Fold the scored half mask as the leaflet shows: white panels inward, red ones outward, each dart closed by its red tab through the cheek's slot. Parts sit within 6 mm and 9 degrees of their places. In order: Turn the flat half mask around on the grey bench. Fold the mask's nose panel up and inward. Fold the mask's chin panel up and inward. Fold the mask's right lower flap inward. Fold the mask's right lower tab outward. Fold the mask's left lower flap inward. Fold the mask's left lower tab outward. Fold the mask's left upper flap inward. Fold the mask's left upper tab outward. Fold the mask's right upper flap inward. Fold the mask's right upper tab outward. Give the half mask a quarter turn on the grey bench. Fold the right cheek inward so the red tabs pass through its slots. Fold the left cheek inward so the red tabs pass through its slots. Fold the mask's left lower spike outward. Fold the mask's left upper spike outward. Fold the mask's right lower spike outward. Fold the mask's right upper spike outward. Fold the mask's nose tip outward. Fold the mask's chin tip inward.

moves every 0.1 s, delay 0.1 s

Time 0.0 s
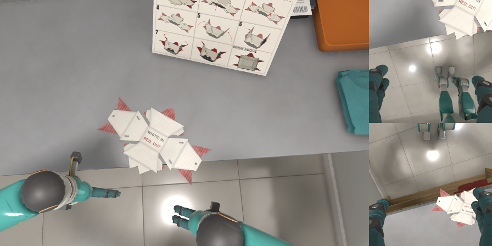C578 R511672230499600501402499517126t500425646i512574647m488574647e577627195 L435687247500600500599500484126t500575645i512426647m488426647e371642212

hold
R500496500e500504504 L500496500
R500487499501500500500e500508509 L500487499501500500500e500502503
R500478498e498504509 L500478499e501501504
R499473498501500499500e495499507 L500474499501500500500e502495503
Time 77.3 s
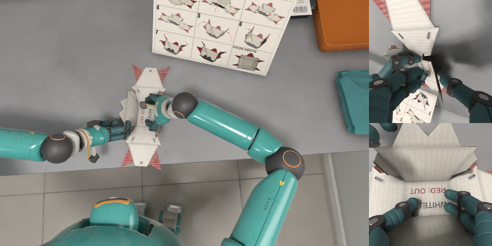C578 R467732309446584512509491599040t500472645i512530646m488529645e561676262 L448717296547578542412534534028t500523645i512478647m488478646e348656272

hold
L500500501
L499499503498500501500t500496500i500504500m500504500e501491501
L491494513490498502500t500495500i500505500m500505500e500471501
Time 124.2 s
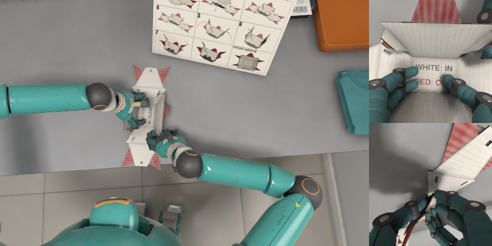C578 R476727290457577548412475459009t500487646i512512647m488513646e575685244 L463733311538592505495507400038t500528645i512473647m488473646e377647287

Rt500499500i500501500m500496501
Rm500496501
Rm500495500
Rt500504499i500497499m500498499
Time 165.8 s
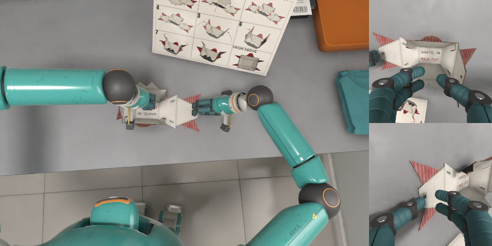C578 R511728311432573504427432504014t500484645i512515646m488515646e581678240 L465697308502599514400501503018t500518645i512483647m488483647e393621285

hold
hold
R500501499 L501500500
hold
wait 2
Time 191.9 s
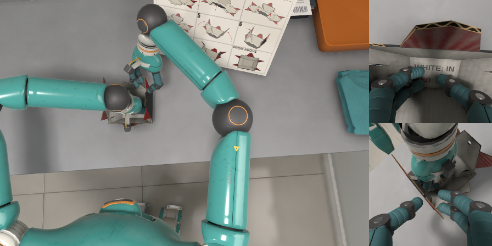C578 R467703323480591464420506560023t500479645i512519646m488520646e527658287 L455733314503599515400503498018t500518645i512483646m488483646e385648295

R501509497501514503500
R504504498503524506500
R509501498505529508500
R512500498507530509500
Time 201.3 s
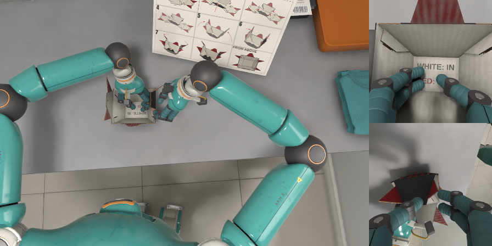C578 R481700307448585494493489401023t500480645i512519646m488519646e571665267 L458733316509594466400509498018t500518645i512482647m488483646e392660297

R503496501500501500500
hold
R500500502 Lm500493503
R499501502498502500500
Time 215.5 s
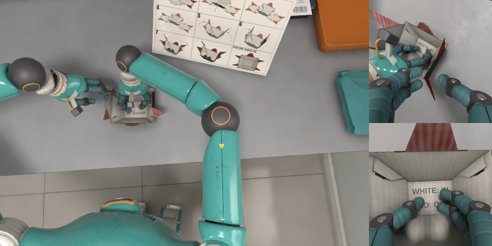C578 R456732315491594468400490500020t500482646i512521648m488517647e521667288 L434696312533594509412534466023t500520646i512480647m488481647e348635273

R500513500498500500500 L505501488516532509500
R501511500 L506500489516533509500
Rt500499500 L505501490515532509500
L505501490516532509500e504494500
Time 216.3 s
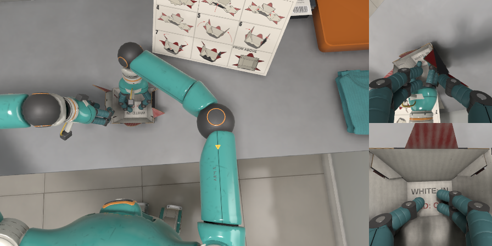C578 R455733315490593465401489499018t500482645i512518647m488517646e518670288 L438696303524594526416507554023t500520646i512480647m488481647e351632275

Ri500499500
Rt500503500i500496499m500498500
Rt500505498i500495498m500497499 L499501501
Rt500505499 L497505503
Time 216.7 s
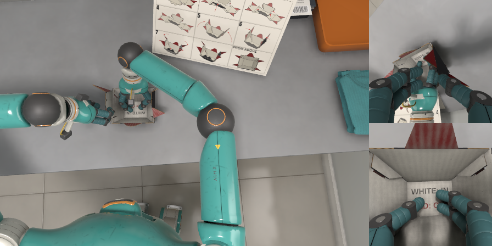C578 R455733315490593465401489499017t500482645i512516646m488517646e518670288 L438696303524594526416507554023t500520646i512480647m488481647e351632275

Rt500504499 L496510504500501499500
L499513505500502499500
R502509501 L502515505
Rm500498501 L504516506500501499500
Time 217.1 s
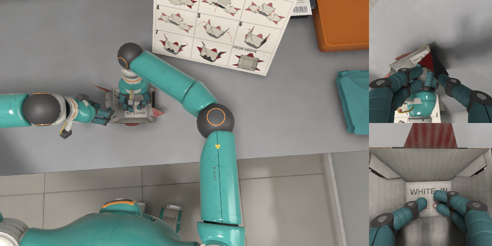C578 R455733315490593465401489499011t500486644i512513645m488516644e518670288 L437701305525593525417507556023t500520646i512480647m488481647e350635275

Rt500499500i500501500 L504515505500504499500
Rm500499501 L501509504502516496500
L497503503503528493500
Rt500501500i500499500m500498501 L494500503502534492500
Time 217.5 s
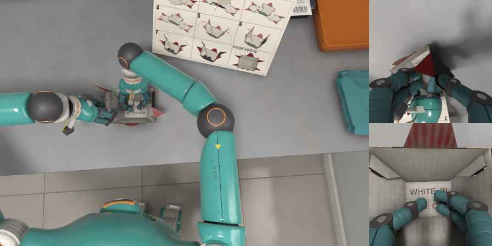C578 R455733315489593465401488499012t500486643i512513645m488516644e518670288 L438705306533592522428510569023t500520646i512480647m488481647e349638276

Rt500503500i500498500m500497501 L493500503501535492500e484508487
L493501503502535493500e490509493
L493501504504536495500
Rt500499500i500501500 L494502505507536497500
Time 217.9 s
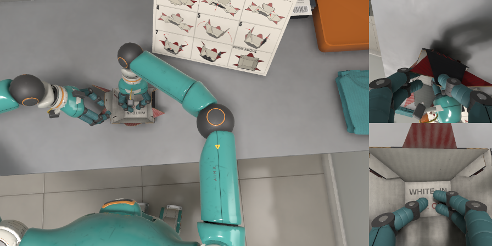C578 R455733315489593465401488499008t500488643i512512645m488515644e518670288 L436705306549587503473513595024t500521646i512479647m488480647e342643270

Rt500498501i500502501m500499502 L495502506510535498500i500502499
Rt500497501i500503501m500500502 L495503508514529497500
Rt500496502m500501502 L496504511517520496500
L497504513517507493500e490501489
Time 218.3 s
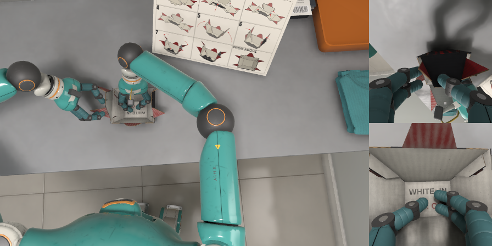C578 R455733315489593465401488499009t500488643i512514646m488514644e518670288 L433706309551586494519496598023t500520645i512480647m488481647e342648272

Ri500502500 L499504512515497491500i500503499
Rt500496501m500502502 L499503507509495494500
hold
L501500498495503504500
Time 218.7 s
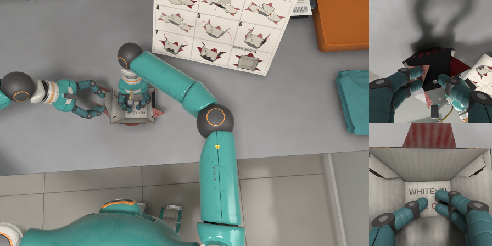C578 R455733315489593465401488499011t500487643i512516646m488515644e518670288 L433707313559580509517477596023t500520646i512480646m488480647e337649267

Rt500496502 L502498492488506509500i500502500
Rt500498501i500499500m500500502 L503495489482496508500
L503494490480482505500
L498491493484478502500i500500501
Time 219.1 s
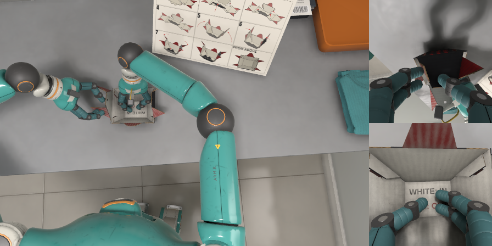C578 R455733315489593465401488499011t500487643i512516646m488515644e518670288 L433706309551586494515498599022t500520646i512482646m488480647e341648271

L493486496490480500500i500499500
Rt500497501m500501502 L489481499495486500500
L488480501497493500500i500499500e493488487
Ri500501501 L492487501
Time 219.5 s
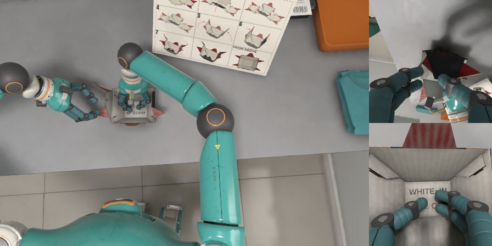C578 R455733315489593465401488499011t500487644i512515646m488515644e518670288 L430699307552585496489511599023t500520646i512481646m488480647e339645267

L497496501
L500500502500500500500
Rt500496502
Rm500502502
R505509503 L502501504 B499500502
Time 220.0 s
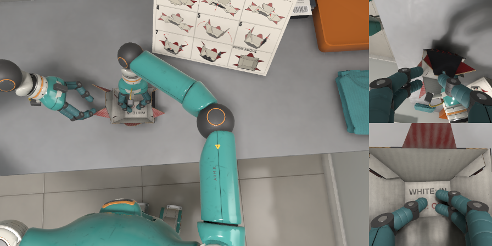C578 R455733315489593465401488499012t500487644i512516647m488514644e518670288 L429696307552585496488512599023t500520646i512481647m488480647e338642265

R508509506500502498500 L504500507500501500500 B496500504
R510509509 L506500510500502500500 B493499507
R513509512500503498500 L508500512500502500500 B490499510
R515509514500503498500 L511501516500502500500 B488499513
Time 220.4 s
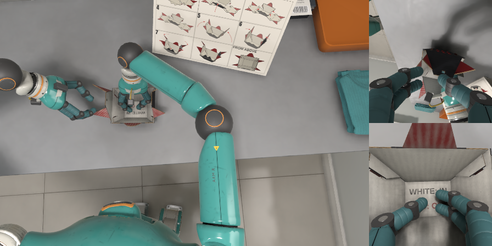C578 R455733315489593464401488499012t500487644i512516647m488515644e517670287 L429696307552585496488512599023t500520646i512481647m488480647e339643265

R516509515500504498500 L511501517500503500500 B487498514
R516509516500504499500 L511501518500503500500 B486498514
R516509516501504499500 L512501518500503500500 B486499514
R515509514501504498500 L511501516 B487499513
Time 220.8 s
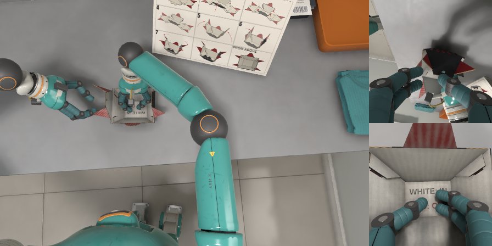C578 R455733315489593464401488499012t500487644i512516647m488515645e514670284 L429696307552585496488512599023t500520646i512481647m488480647e342645261

R513509513500503498500 L509501514500502500500 B489499512
R511509510 L508500513500502500500 B491499509
R509509508500502498500 L506500509 B494499506
L503501505 B497499503
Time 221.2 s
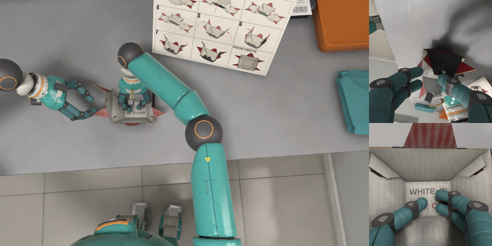C578 R455733315489593464401488499012t500487644i512516647m488515645e511671281 L429696307552585496488512599023t500520646i512481647m488480647e345646258

hold
hold
hold
hold
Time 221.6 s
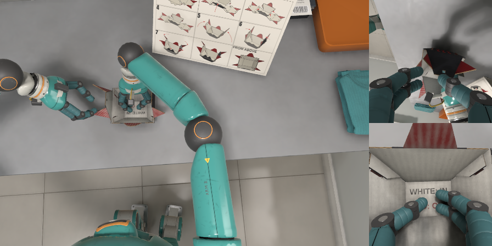C578 R455733315489593465401488499012t500487644i512516647m488515645e510670280 L429696307552585496488512599023t500520646i512481647m488480647e346646257

R500506501500500500500
R500510501
R501511501
hold
hold
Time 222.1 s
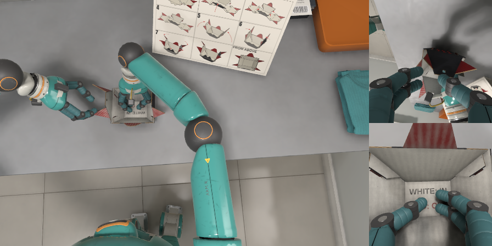C578 R455733315489593464401487499012t500486644i512516647m488515645e510671280 L429696307552585496488512599023t500520646i512481647m488480647e346646257

hold
L488506491492485497500t500502500i500498500m500498500
L477512481485470493500
L472514477482465491500
L475513478482464491500e470497459
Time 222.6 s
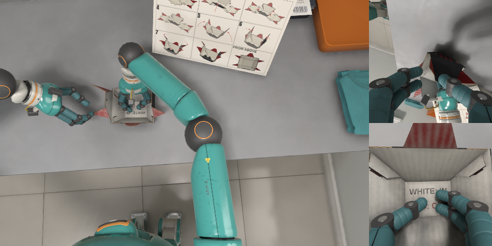C578 R455733315489593464401487499012t500486644i512516647m488515645e510671280 L424699303557582499467523592025t500522646i512480647m488479647e339647251

L483514481482464492500e478494463
L491514485482465492500e485496472
L501514490482466492500e492497483
L511511496483467492500
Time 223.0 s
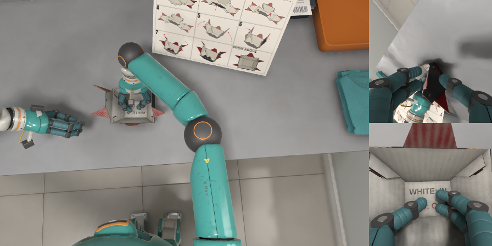C578 R455733315489593464401488499012t500486644i512516647m488515645e510671280 L417705294564576512432550553027t500522646i512479647m488478647e328646235

L519510500484471493500
L523509503486475494500
L525509505488476495500e512493519
L525508506489478495500e516491522
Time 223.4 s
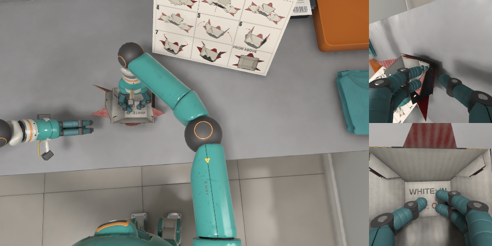C578 R455733315489593464401488499012t500486644i512516647m488515645e510671280 L424709293565573523424565507027t500522646i512479647m488478647e330645237

L526507507490480495500e517496524
L527508507489480496500e515508526
Re501505499 L529508507489478495500e516520527
L531508508489476494500e517529528
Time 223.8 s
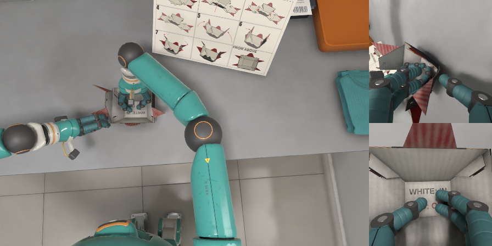C578 R455733315489593464401488499012t500486644i512516647m488515645e510671280 L435712296561573532432568474027t500522646i512479647m488478647e337644247

L523505508492482495500e515525521
L510503505496491498500e508513510
hold
hold
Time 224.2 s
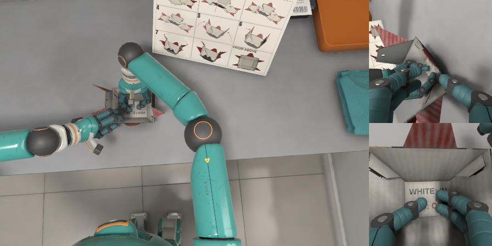C578 R455733315489593464401488499012t500486644i512516647m488515645e510671280 L445714298556573538445568451027t500522646i512479647m488478647e342653256

hold
L502505501500501500500
L503510501500502501500
L504512503
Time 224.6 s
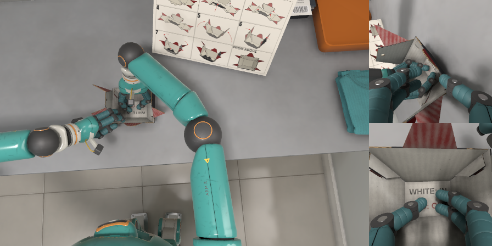C578 R455733315489593464401488499012t500486644i512516647m488515645e510671280 L445715298557573538445568451027t500522646i512479647m488478647e343654256

L504512504500501501500
L503512504500501501500
L503511504501502502500
L504507503505509507500
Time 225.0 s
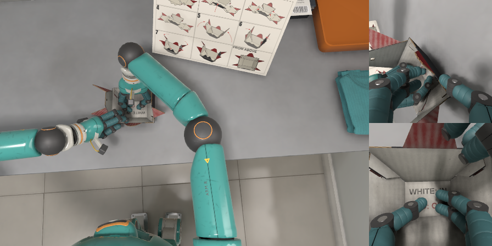C578 R455733315489593464401488499012t500486644i512516647m488515645e510671280 L447720299556574537443567453027t500522646i512479647m488478647e345657259

L504503502509515513500
L503500499515515514500
L502501496520512512500
L502502495522511512500
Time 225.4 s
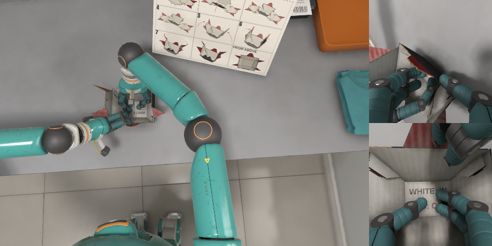C578 R455733315489593464401488499012t500486644i512516647m488515645e510671280 L448721299551577538426562473027t500523646i512479647m488478647e349655261

L502503496520510515500
L503504497518508519500e523496516
L503504498515506520500t500498499
L502502500509503514500
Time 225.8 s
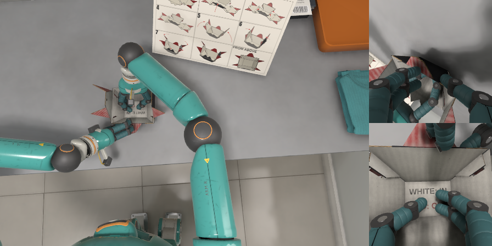C578 R455733315489593464401488499012t500486644i512516647m488515645e510671280 L449722297541574554412547502029t500524646i512477647m488478647e354656266

L500501502502500504500t500497499i500503499
L497499503492496488500
L495496504485492476500t500497499
L493492503485490474500i500502500
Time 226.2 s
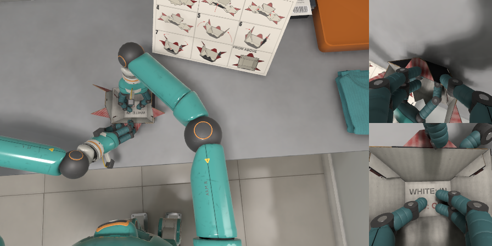C578 R455733315489593465401487499012t500486644i512516647m488515645e510671280 L449722297538574556410543504028t500523645i512478646m488478647e356656267

L493488500489489478500i500501500
L493484498494491485500i500499501
L493483497498494492500t500500501
L496489498499497496500t500501501i500499500
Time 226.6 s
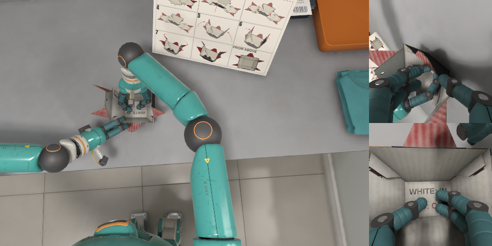C578 R455733315489593464401488499012t500486644i512516647m488515645e510671280 L446717296552568552429568482025t500521645i512479646m488478647e344659258

L499496500
Lt500501500
hold
R501510500 L499498501t500497500i500504500m500504500
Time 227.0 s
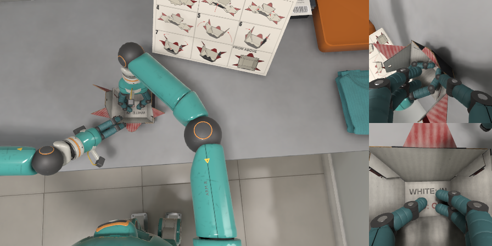C578 R455733315489593464401488499012t500486644i512516647m488515645e510671280 L445713295553566553432571480027t500522646i512479646m488478647e342658256

R501504501 L498480502t500495498i500503499m500504499e498480496
R501498500501500499500 L494462504499500501500t500497500i500502500m500503500
R501496498509501499500 L482463509498501502500t500495498i500504499m500504499
R500497496517502499500 L470472515496501503500t500500501i500500501m500501501
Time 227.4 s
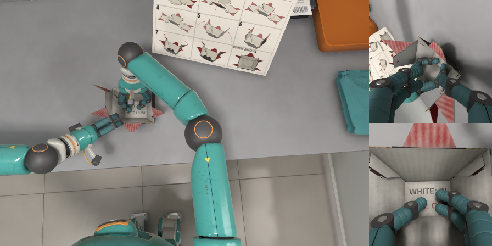C578 R455733315489593465401488499014t500485645i512516647m488515645e511671280 L444705296553567552432570480020t500519645i512481646m488481646e341650254

R500499494521503499500t500498501i500501500 L462481519495501504500t500497499i500502499m500503499
R499500493522503499500t500499500e530485498 L458488522495502504500t500502501i500500501m500499500
R499500494523503499500e524484497 L455492525494502505500
R499500494523502499500e516487498 L456494526493501505500t500502501
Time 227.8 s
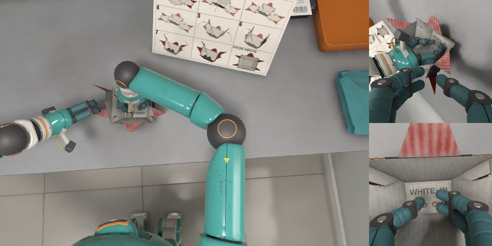C578 R455732314490599494400490499017t500482646i512517647m488516646e525665280 L428695304550572547428565477016t500517645i512483646m488484646e334641242

R499500494522502499500e512489498 L458495529492502507500
R499501493522502499500 L460495532490503509500
R499502496516502500500 L471495536487503511500
R500506498508501500500 L482497541484504513500
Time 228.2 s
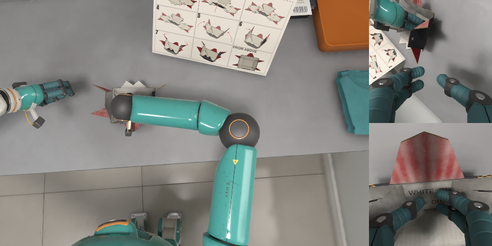C578 R454731312492596528400492499017t500482645i512517647m488516646e531660279 L409693316544582536421555471019t500519645i512483647m488482646e333640240

R501508499503500500500 L497498540484504514500
R501509500501500500500 L513501534485504513500
R502512500 L523503530485503513500
R502513500 L534505524487503512500e572499541
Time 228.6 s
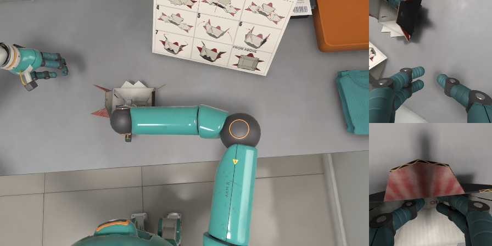C578 R453732311491593536400491500017t500482645i512516645m488516646e531661279 L406692332529595513411532466019t500519645i512483647m488482646e352640260

Ri500502502 L544508519489503511500
L535507512493502508500
L515504505497500504500
Ri500503503
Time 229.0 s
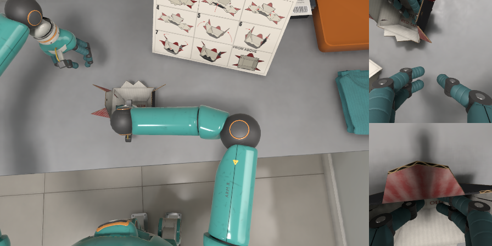C578 R454733311491593537400490500017t500482645i512516645m488516646e531661279 L422694339515599495407513467019t500519645i512483647m488482646e381641275

Rt500499501
hold
R503513498i500504504 L500500500 B501500500
R503513496 L500500497 B504500500
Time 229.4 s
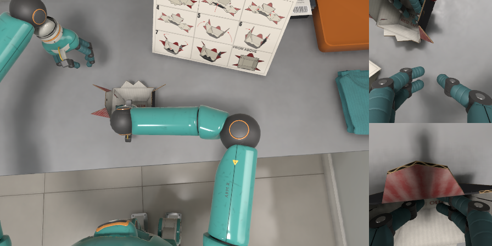C578 R453733311491593537400490500017t500482645i512516645m488516646e531661280 L422694339514599495407512466019t500519645i512483647m488482646e382641275

R503513493i500505504 L500501495 B507500500
R503513490 L500501493 B509500500
R503513488i500506504 L500501490 B511500500
R503513486 L500500488 B513500500
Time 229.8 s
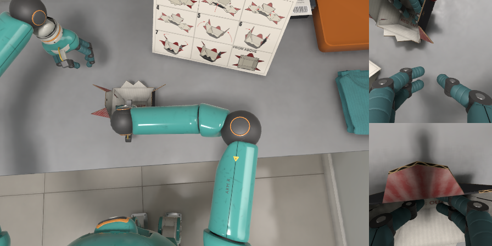C578 R453732311491592537401490499017t500482645i512515646m488516646e532661282 L422694339514599495407512466019t500519645i512483647m488482646e379640276

R503513485i500507504 L500500487 B514500500
R503513485 L500501488 B514500500
R503513486i500508504 L500501488 B513500500
R503513487e496503500 L500500489 B512500501
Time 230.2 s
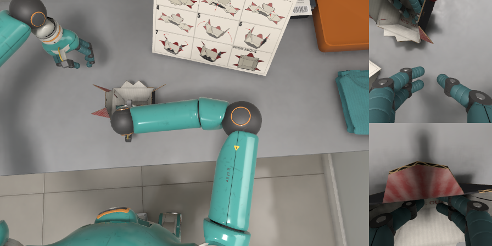C578 R453732311490592537401490499017t500482646i512515646m488516646e533661289 L422694339514599495407512466019t500519645i512483647m488482646e371639281

R503513489 L500500491 B510500501
R502513492i500509505 L500501494 B508500500
R502513495 L500502496 B505500500
Ri500510505
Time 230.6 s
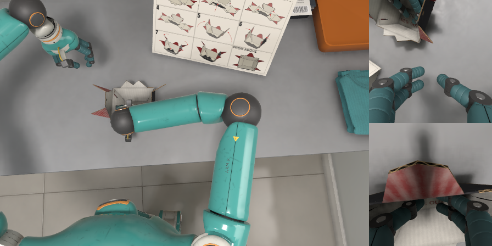C578 R453732311490593537401490499017t500482646i512515646m488516646e532660292 L422694339514599495407512466019t500519645i512483647m488482646e369638283

hold
R502514500i500511505
Ri500512505
hold
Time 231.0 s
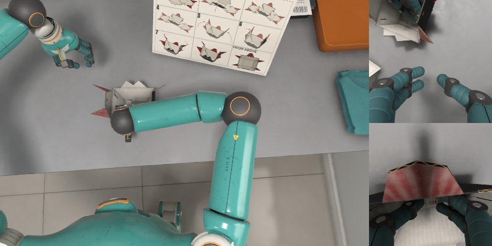C578 R453732311490593537401490499017t500482646i512515646m488516646e532660293 L422694339514599495407512466019t500519645i512483647m488482646e368638283

Ri500513505
hold
Rt500501500i500514505
hold
Ri500515505
R500502501500500500500
R500506501i500515505
R499512501
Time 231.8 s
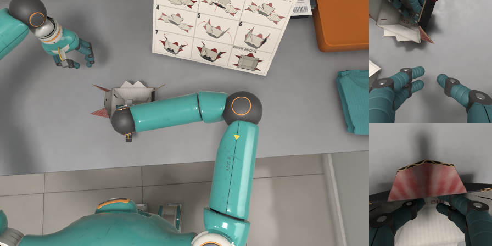C578 R454732311489592537401489499019t500482646i512520648m488516646e533660293 L422694339514599495407512466019t500519645i512483647m488482646e368638283

R500513500
Rt500499500i500510503
Ri500510503
Ri500509504
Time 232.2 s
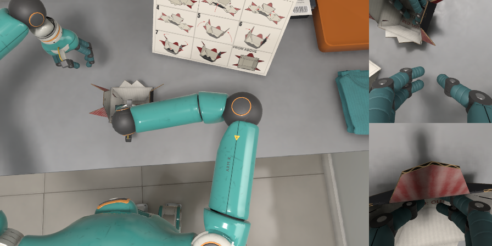C578 R453732312488592537401488499018t500482646i512519647m488516646e533661292 L422694339514599495407512466019t500519645i512483647m488482646e368638283

Ri500509504 L503503501
L517510502498500502500
Ri500508504 L532518503496501503500
L539522504495501504500
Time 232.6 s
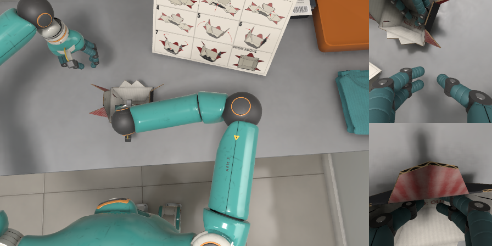C578 R453732312488592537401488499018t500482645i512518647m488516646e533661293 L426696339513599493406509466019t500519645i512483647m488482646e371639284

L538522504496501504500
L538521503496501503500e544511510
Ri500508503 L538521503496501503500
Ri500507503 L538521503496501503500
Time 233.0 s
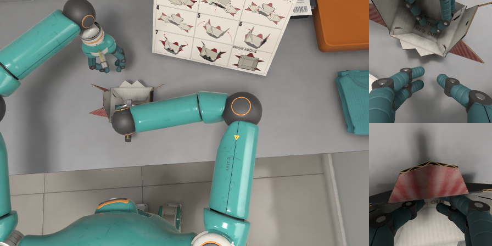C578 R453732312488592537401488499018t500482645i512518647m488516646e533661293 L445707340507599485405501467019t500519645i512483647m488482646e395646291

L534520502496501503500
L520512502
hold
Ri500506503
